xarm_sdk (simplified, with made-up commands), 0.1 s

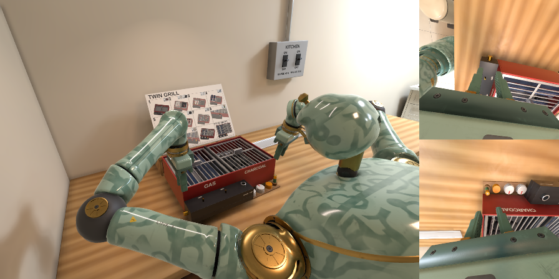R 478 -158 162, 25 8 -97, -30 95 0, 32. L 472 268 178, 0 -1 -100, 100 -1 0, 28. Base. Camera -80 432 606, 81 -40 -43, -46 -89 -4
right.set_servo_cartesian([477.6, -157.9, 162.3, 179.9, 15.0, -162.7])
right.set_gripper_position(245)
left.set_servo_cartesian([472.3, 268.1, 177.8, -179.8, 0.8, 89.1])
left.set_gripper_position(214)
base.move(0.0, 0.0, 0.0)

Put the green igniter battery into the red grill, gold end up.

right.set_servo_cartesian([476.9, -158.4, 138.6, 179.9, 14.9, -162.7])
left.set_servo_cartesian([472.7, 268.1, 177.5, -179.8, 0.8, 89.1])
base.move(0.2, 0.0, 0.0)
